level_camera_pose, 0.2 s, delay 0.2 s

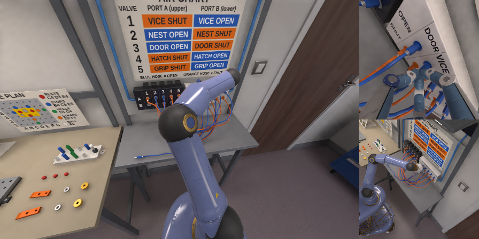R 157 361 642, -18 69 70, 76 -36 54, 0, tips 0 -7 147, 6 4 146, -9 5 148. Base. Head -10 41. Camera 617, 0 66 76, 100 0 0
R539590410482569570576464554000t500500500i500500500m500500500 B500500500 E500500

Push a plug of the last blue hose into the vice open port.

R539591412482568571576464554000t500512494i504503503m515491491
